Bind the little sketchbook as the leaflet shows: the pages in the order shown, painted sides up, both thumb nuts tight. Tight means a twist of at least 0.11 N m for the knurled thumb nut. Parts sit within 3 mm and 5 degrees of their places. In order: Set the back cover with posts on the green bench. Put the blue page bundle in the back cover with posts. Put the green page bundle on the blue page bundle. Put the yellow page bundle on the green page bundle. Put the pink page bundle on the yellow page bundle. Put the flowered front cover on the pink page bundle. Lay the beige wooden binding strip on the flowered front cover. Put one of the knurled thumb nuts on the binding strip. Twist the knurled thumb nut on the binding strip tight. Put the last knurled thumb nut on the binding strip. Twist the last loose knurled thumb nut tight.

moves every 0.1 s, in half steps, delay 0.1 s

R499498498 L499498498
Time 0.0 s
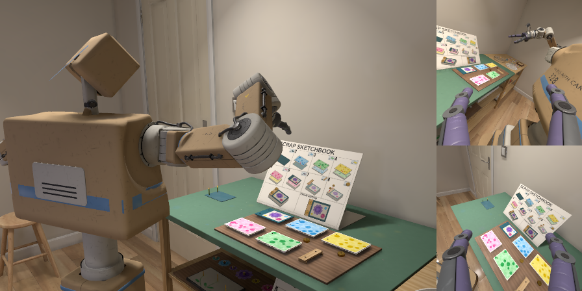C512 R534553538511553584599487495126t500426646i500574647e514537428 L414572590587516454464458417126t500575646i500426647e300572601

R499492498 L499492498
R497480499e495476498 L497480499e502486499
R496462497e491456495 L496464497e502472499
R496448497e494446496 L496450497e504464498
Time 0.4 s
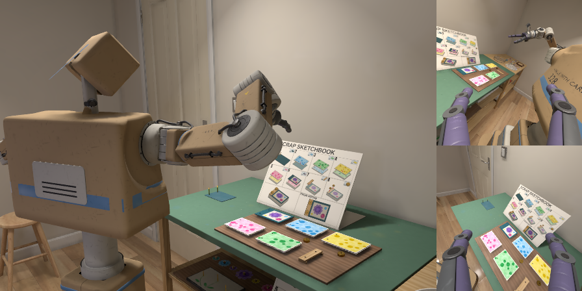C512 R534550538511553584599487495126t500426646i500574647e514535428 L414570590587516454464458417126t500575646i500426647e300571601

R496446497e497448499 L499448498e504462500
R499450498e497448499 L499448498e504458500
R499454498e497450499 L499454498e502460499
R499456498e497452499 L497456499e502460499
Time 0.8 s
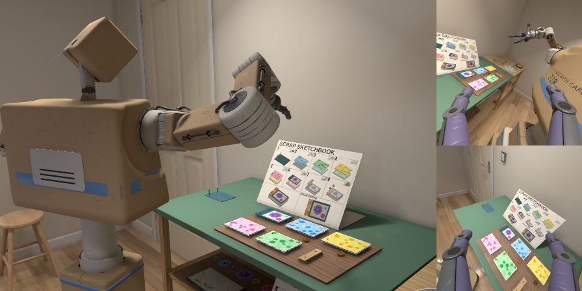C512 R534540538511553584599487495126t500426646i500574647e513524428 L414559590587516454464458417126t500575646i500426647e300563601

R497456499e497454499 L497458499e502462499
R497458499e497456499 L499460498e502464499
R499464498e496458497 L499464498e502466499
R499480498e496468497 L497478499e500474496
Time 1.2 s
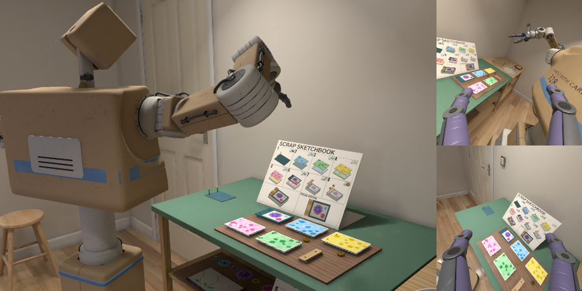C512 R534531538511553584599487495126t500426646i500574647e512514428 L414551590587516454464458417126t500575646i500426647e301554601

Re498484496
hold
hold
hold
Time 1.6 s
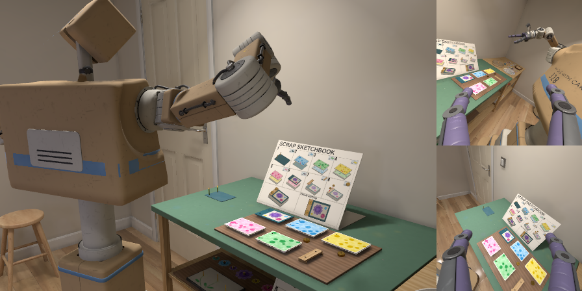C512 R534530538511553584599487495126t500426646i500574647e511510427 L414550590587516454464458417126t500575646i500426647e301551601

hold
L497500499498500501500
L496510502495496507500
L491528509485490519500
L484548517473484531500
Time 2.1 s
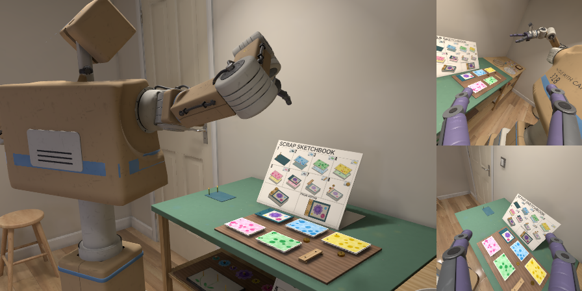C512 R534530538511553584599487495126t500426646i500574647e511510427 L414551590588518455467454418126t500575646i500426647e300551600

L476570525461476543500e480478492
L466588530453468554500e475468490
L448606534444458563500e471462485
L426622536437446571500e468462480
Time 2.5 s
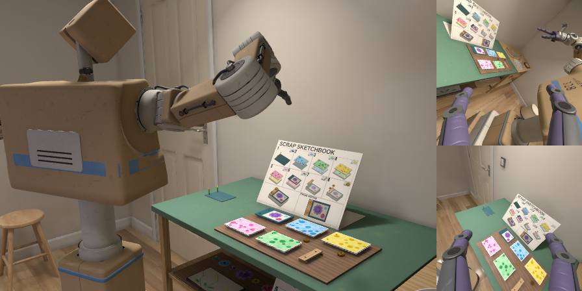C512 R534530538511553584599487495126t500426646i500574647e512510427 L408568596587534464502426433126t500575646i500426647e296547598

L399634535431434578500e466456476
L374634530428424581500e465446473
L347632523430414585500e466440472
L326622513435406585500
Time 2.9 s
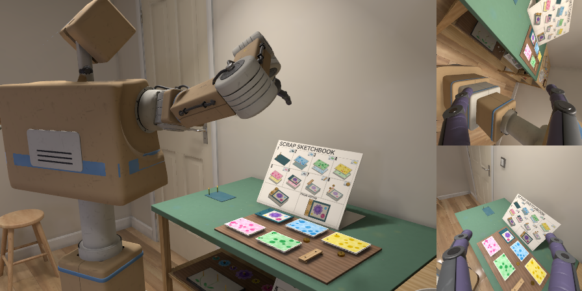C512 R534530538511553584599487495126t500426646i500574647e512510427 L381601604569570480571430503126t500575646i500426647e287534592

L302608500441396584500
L284590485448388585500
L279564470459388580500e481442460
L273542454468388580500
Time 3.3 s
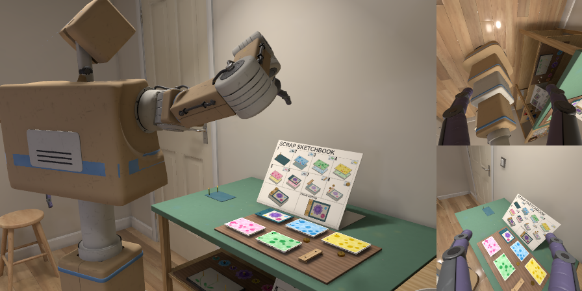C512 R534530538511553584599487495126t500426646i500574647e512510427 L343620604537592487568483572126t500575646i500426647e283525586

L280516445477392576500
L297494434486400571500e493448463
L318478432495410567500e497456466
L339468429498420561500e498460468
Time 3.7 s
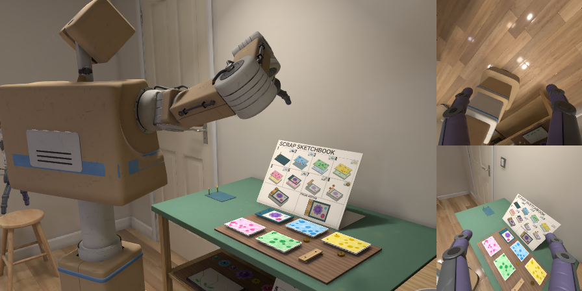C512 R534530538511553584599486495126t500426646i500574647e512510427 L293622590492598484489515598126t500575646i500426647e280510575

L366462434501432553500e500464473
L394462442503446543500e501472479
L423468455503460534500e502480486
L449476469502474523500
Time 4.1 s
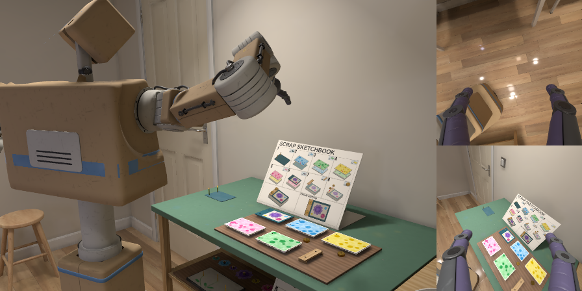C512 R534530538511553584599487495126t500426646i500574647e512510427 L270615579471593478449505586126t500575646i500426647e280504571

L478488486502488513500
L493494495
hold
hold
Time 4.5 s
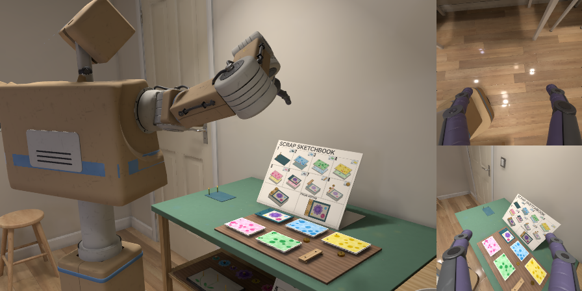C512 R534530538511553584599486495126t500426646i500574647e512510427 L265613576465591476442499582126t500575646i500426647e280502569

hold
hold
hold
L502496499
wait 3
B500500499
B501500494
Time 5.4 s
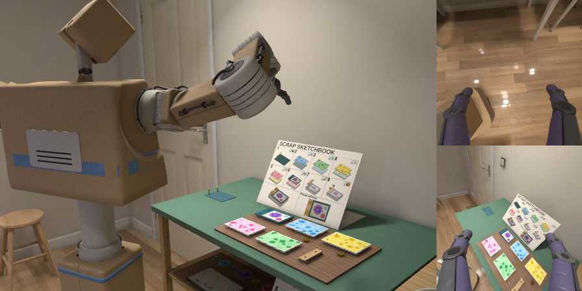C512 R534530538511553584599486495126t500426646i500574647e512510427 L265613576465591476442500582126t500575646i500426647e280502569

B501499486
B502498477
B503498469
B504498461
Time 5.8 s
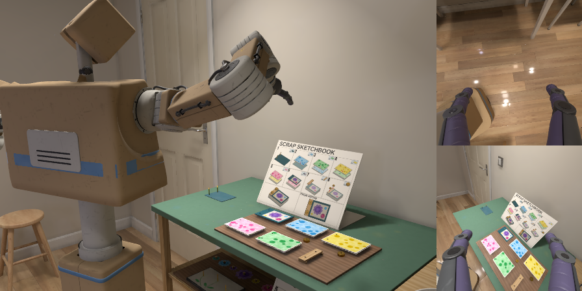C512 R536530532516553583599486490126t500426646i500574647e507510421 L269613583464591478446500584126t500575646i500426647e285502577

B504497453
B505496447
B506496441
B506496435
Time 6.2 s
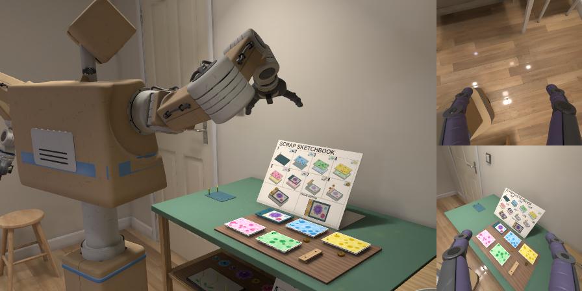C512 R539530517525553581597486478126t500426646i500574647e498510412 L280613600462591482457500590126t500575646i500426647e294502591

B506495429
B507494425
B507494421
B507495417
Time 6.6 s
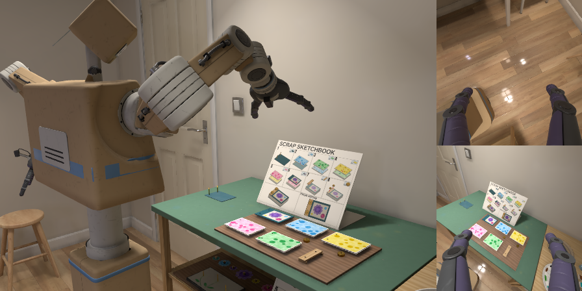C512 R540530492541553574590486460126t500426646i500574647e479510397 L303613624459591490476500597126t500575646i500426647e315502613

B508494414
B508494415
B508494413
B508494414
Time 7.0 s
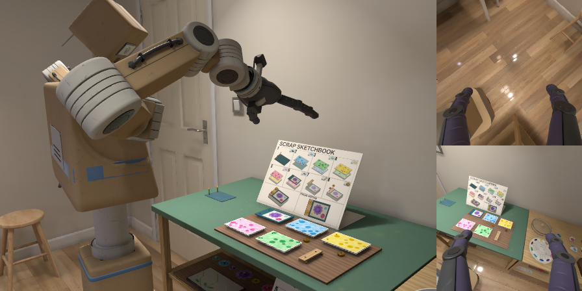C512 R533530458560553560576486436126t500426646i500574647e445510382 L342613650458591502503500600126t500575646i500426647e354502638

B508494415
B508494415
B507495421
B507495424
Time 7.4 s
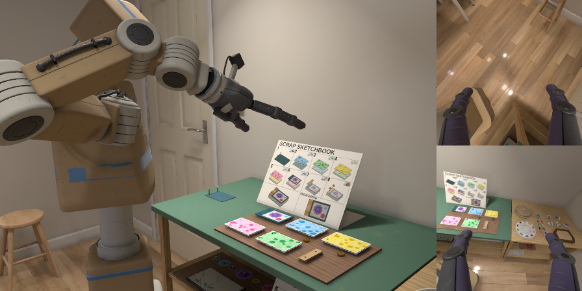C512 R522530433571553546560487421126t500426646i500574647e423510379 L377613662459591511525500597126t500575646i500426647e381502647

B506495428
B506495432
B506495437
B505496444
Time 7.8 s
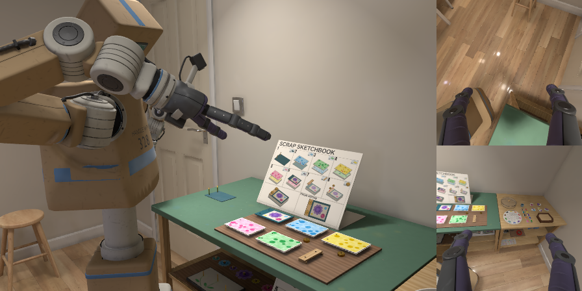C512 R503530410580553528540486409126t500426646i500574647e392510381 L416613667463591520547500588126t500575646i500426647e420502651

B504497452
B504497458
B504498465
B503499473
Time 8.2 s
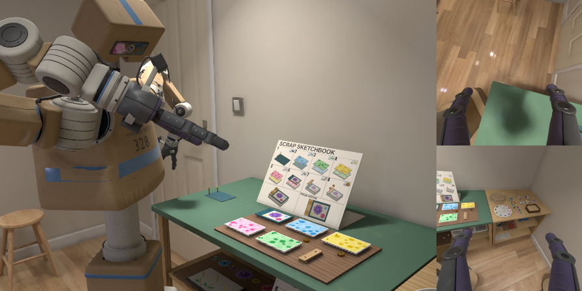C512 R490530398583553517527486405126t500426646i500574647e377510384 L439613665466591525559500581126t500575646i500426647e439502649

B502499481
B501499490
B501500492
B505500481
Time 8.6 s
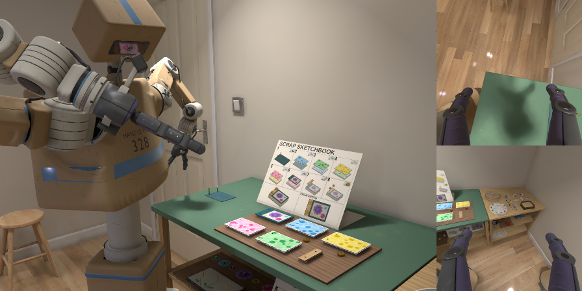C512 R485530395584553513523487404126t500426646i500574647e373510386 L447613664467591527562500578126t500575646i500426647e446502648

B511501464
B516501449
B518501443
B517501446
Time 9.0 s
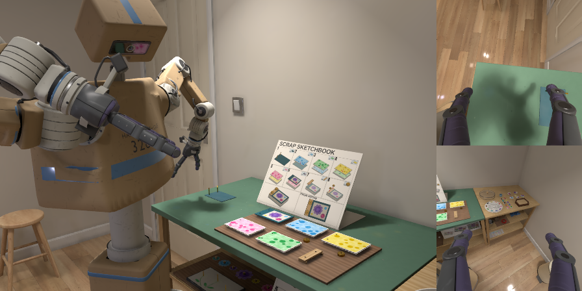C512 R476530388585553503512486402126t500426646i500574647e363510393 L469613660471591530571500570126t500575646i500426647e469502643

B514501455
B508501473
hold
hold
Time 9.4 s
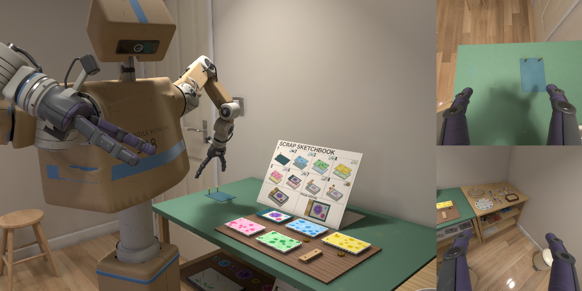C512 R469530383585553494501487401126t500426646i500574647e357510399 L490613653474591533578500563126t500575646i500426647e484502639

hold
hold
hold
L502500504t500499500i500501500
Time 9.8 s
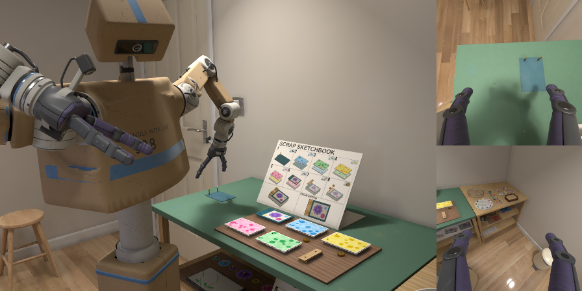C512 R468530383585553494501486401126t500426646i500574647e356510399 L489613654474591533578500563126t500575646i500426647e484502638

L503504510t500498500
L503510521t500493502i500511503
L507516528t500496500i500504500
L510520535t500490503i500516504
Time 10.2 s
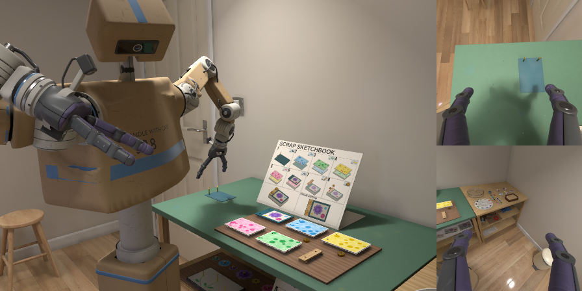C512 R468530383585553494501487401126t500426646i500574647e357510399 L490615657474591533578500563122t500570647i500432648e485504639

L512522539t500499499i500500498
L512524543t500497501i500506501
L514526542t500486502i500521502
L511524541t500498499i500499499
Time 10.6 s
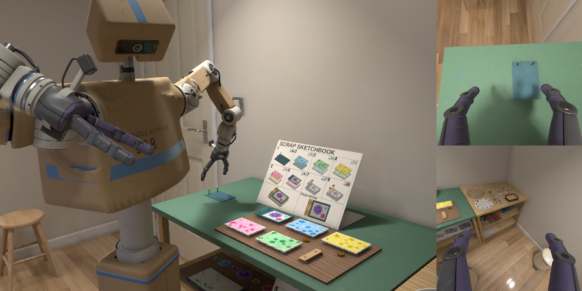C512 R468530383585553494501487401126t500426646i500574647e356510399 L493620665474591533578500563110t500565648i500439649e488509639

L511524541t500492500i500512500
L510524539500500500500t500505497i500490496
L511524537t500495500i500506500
L509522531t500503498i500492498
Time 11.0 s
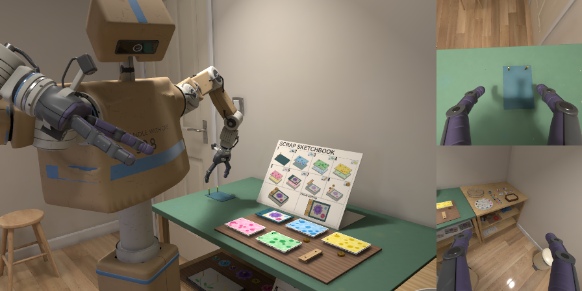C512 R468530383585553494501487401126t500426646i500574647e356510399 L495626673473591532578500563093t500558648i500448649e491513640

L507518523502500499500
L503514512
L501508506i500497499
L500502500
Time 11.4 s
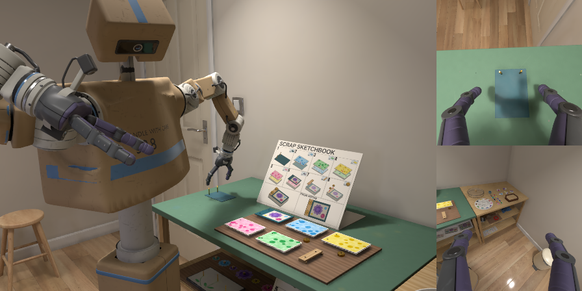C512 R468530383585553494501486401126t500426646i500574647e356510399 L497630678473591532578501563103t500560646i500441647e493518640

hold
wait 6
L500496500
hold
hold
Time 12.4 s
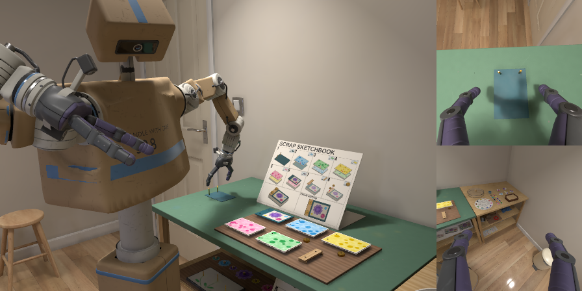C512 R468530383585553494501486401126t500426646i500574647e356510399 L497631678473591533578500563104t500560646i500440647e494519639

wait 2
L499504498
L499512498
L500524500
L500534500
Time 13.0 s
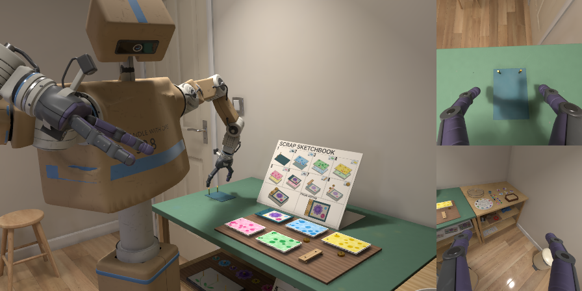C512 R468530383585553494501486401126t500426646i500574647e356510399 L497633678473591533578500563104t500560646i500440647e494520639

L503540501
L500540500
L500532500
L499526498
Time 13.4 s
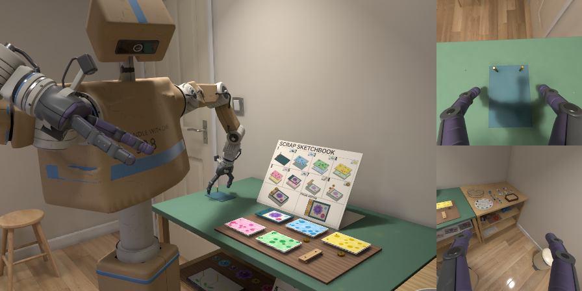C512 R468530383585553494501486401126t500426646i500574647e356510399 L497642679473591533578500563104t500560646i500440647e498529638

L499518498
L499512498
L500508500
L500504500
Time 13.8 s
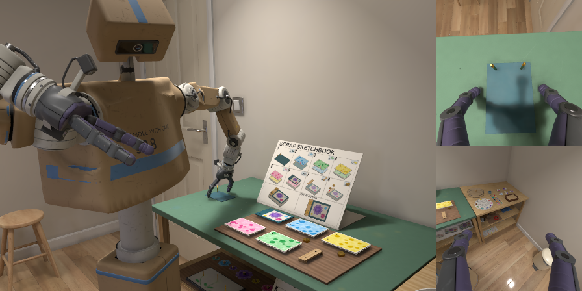C512 R468530383585553494501486401126t500426646i500574647e356510399 L497646678473591533578500563104t500560646i500440647e499532637

hold
hold
Lt500493500i500504500
hold
Lt500495500i500505500
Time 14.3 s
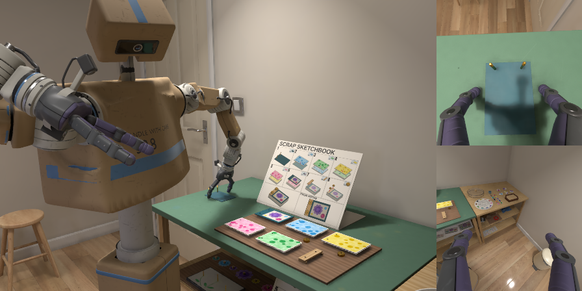C512 R468530383585553494501486401126t500426646i500574647e356510399 L497646678473591533578500563099t500557646i500442647e499533637

Li500505500
Li500505500
Lt500499500i500505500
Lt500498500i500505500
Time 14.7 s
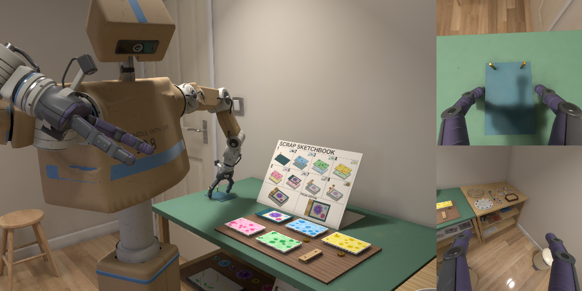C512 R468530383585553494501486401126t500426646i500574647e356510399 L497646678473591533578500563091t500554646i500447647e499533637

Lt500497500i500505500
Lt500496500i500505500
Li500505500
Lt500497500i500505500
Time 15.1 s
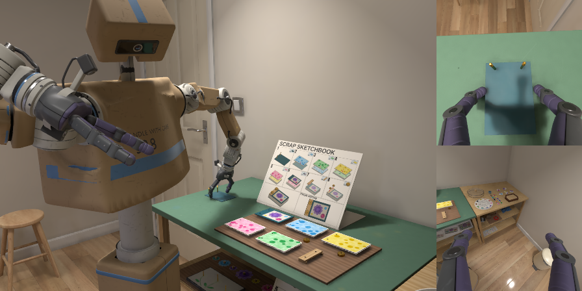C512 R468530383585553494501486401126t500426646i500574647e356510399 L497646678473591533578500563082t500551646i500452647e499533637

Lt500497500i500505500
Lt500501500i500505500
Li500505500
Li500505500
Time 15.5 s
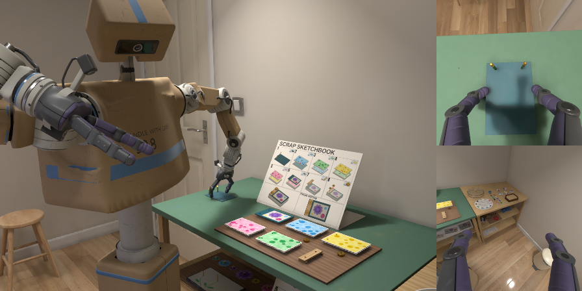C512 R468530383585553494501486401126t500426646i500574647e356510399 L497646678473591533578500563075t500548646i500457647e499533637

Lt500498500i500501500
L498500501t500494500i500506499
Lt500491500i500511499
L499500498t500491500i500513499
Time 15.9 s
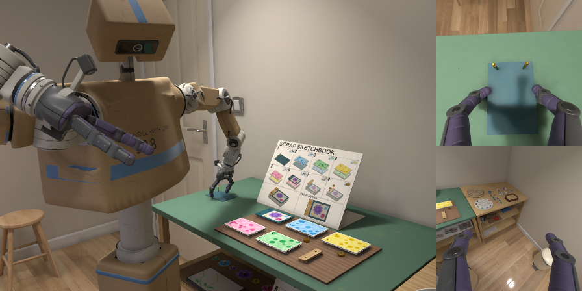C512 R468530383585553494501486401126t500426646i500574647e356510399 L497646679473591533578500563069t500546646i500460646e499533637

hold
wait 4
L500496500
L502490499
L501480497
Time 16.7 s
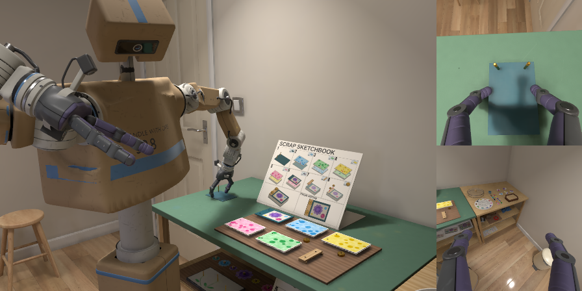C512 R468530383585553494501486401126t500426646i500574647e356510399 L497646678473591533578500563068t500546646i500461647e499532637

L501468493
L504458485500502500500
L510454475
L514458460500500500500
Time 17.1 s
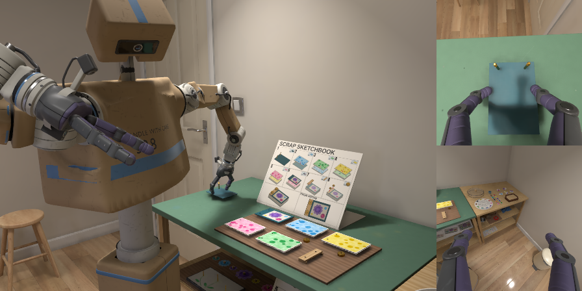C512 R468530383585553494501486401126t500426646i500574647e356510399 L498639676474591533578500562068t500546646i500461647e496525639

L519470447
L524484435
L529492426
L530498421
